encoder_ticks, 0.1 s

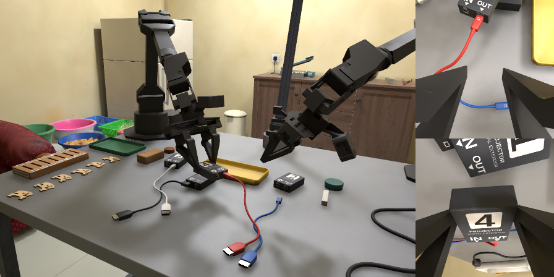R joints 45 20 100 21 30 -38, 402 -72 846, 23 49 -84, -92 38 -3, 44. L joints 39 20 93 36 47 106, 403 76 890, 4 -59 -81, -100 3 -7, 30. Camera 1028 235 1122, -86 -42 -29, -44 90 1
2565,2280,3184,2282,2390,1619,44,2494,2271,3107,2458,2585,3250,30

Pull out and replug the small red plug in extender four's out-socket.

2624,2280,3189,2069,2349,2002,40,2488,2258,3127,2462,2586,3243,29
